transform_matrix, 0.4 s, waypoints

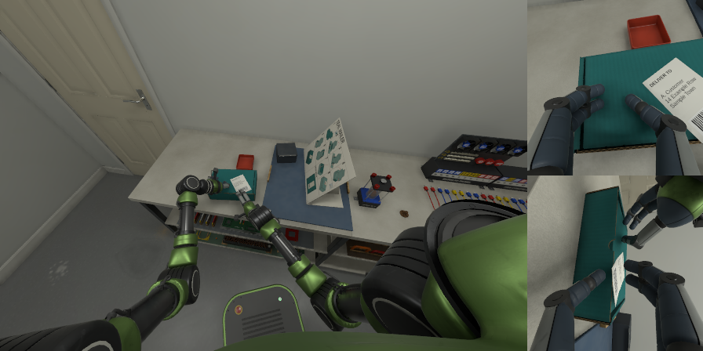R 578 4 85, 91 34 -23, 22 8 97, 26, tips 0 -22 145, 12 21 146, -12 21 147. L 686 95 92, 70 -17 -70, -40 -90 -17, 28, tips 0 23 145, 12 -23 147, -12 -23 147. Base. Head -12 52. Camera 102 -16 844, 60 -13 -79, -21 -98 0
right matrix: -0.348 0.218 0.912 0.578 0.937 0.082 0.338 0.004 -0.001 0.973 -0.233 0.085; gripper: 0.026; thumb: 0.000 -0.022 0.145; index: 0.012 0.021 0.146; middle: -0.012 0.021 0.147
left matrix: 0.596 -0.398 0.697 0.686 -0.398 -0.901 -0.174 0.095 0.697 -0.174 -0.695 0.092; gripper: 0.028; thumb: 0.000 0.023 0.145; index: 0.012 -0.023 0.147; middle: -0.012 -0.023 0.147
base: 0.000 0.000 0.000
head: -0.208 0.906

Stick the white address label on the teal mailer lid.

right matrix: -0.356 0.217 0.909 0.590 0.934 0.084 0.346 0.008 -0.001 0.972 -0.233 0.084; thumb: 0.000 -0.023 0.145; middle: -0.012 0.021 0.146
left matrix: 0.604 -0.401 0.689 0.686 -0.415 -0.896 -0.158 0.096 0.681 -0.190 -0.708 0.079; gripper: 0.039; thumb: 0.000 0.034 0.148
head: -0.206 0.907
